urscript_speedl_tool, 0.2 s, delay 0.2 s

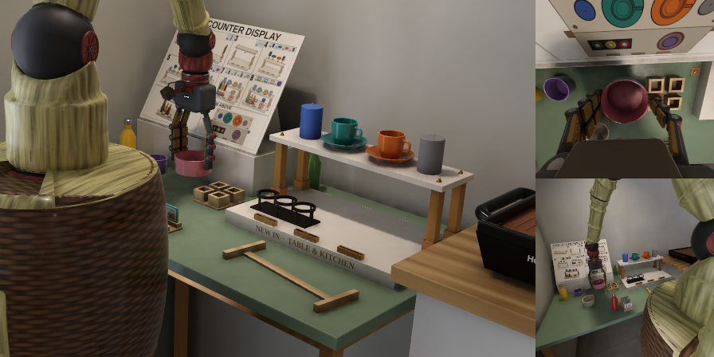R -143 586 1856, 0 100 0, 74 0 -68, 86. Base. Camera 635, 2 32 95, 100 -5 0

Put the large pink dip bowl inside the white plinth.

speedl(in_tool([-0.004, 0.273, -0.063, 0.00, 0.00, 0.00]), a=5)
rq_move(93)
set_base([0.000, 0.000, 0.00])
